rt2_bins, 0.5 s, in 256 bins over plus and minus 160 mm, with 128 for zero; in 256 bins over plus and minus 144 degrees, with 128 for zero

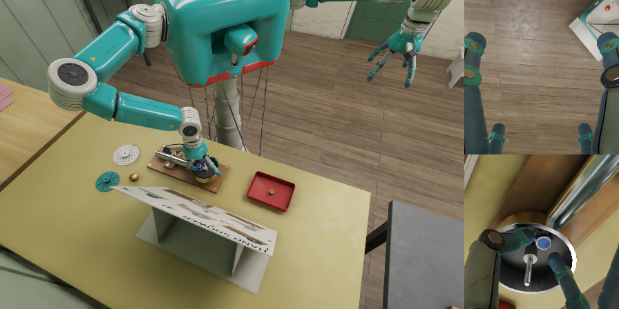R 345 -272 65, 1 0 -100, -52 85 0, 24, tips 0 -19 123, 94 0 110, 0 18 123, -93 0 112. L 467 347 326, -1 0 -100, 0 -100 0, 126, tips 0 73 123, 73 0 123, 0 -73 123, -73 0 123. Base. Camera 846 -366 792, -54 24 -81, 44 90 -2

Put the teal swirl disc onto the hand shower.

0 128 128 157 128 128 128 209 128 129 128 130 128 126 128 128 128 127 128 127 128 128 128 128 128 128 0 128 128 128 128 128 128 128 128 128 128 128 128 128 128 128
